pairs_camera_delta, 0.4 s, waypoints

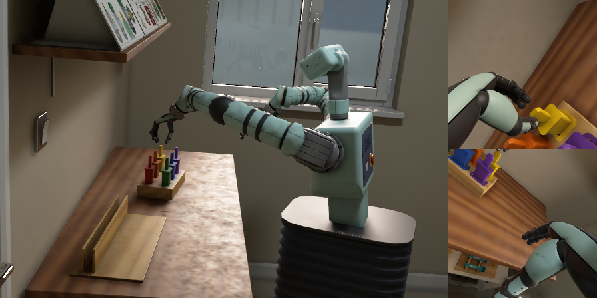R 117 -40 2234, -8 96 25, -93 -17 33, 81, tips 13 -10 103, 18 89 104, 3 90 105. L -227 -32 2119, -12 96 24, 97 17 -20, 23, tips 12 -21 104, 19 -57 106, 6 -57 105. Base. Camera 691, 8 -96 -26

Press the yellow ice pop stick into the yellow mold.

R: position x=+0 y=+0 z=+0 thumb thumb_x=+0 thumb_y=+0 thumb_z=+0 | L: position x=+58 y=-54 z=-13 grip=+37 thumb thumb_x=+0 thumb_y=+19 thumb_z=+0 index index_x=+0 index_y=-19 index_z=+0 middle middle_x=-1 middle_y=-19 middle_z=+0 | base forward=+0 left=+0 turn_left=+0.0
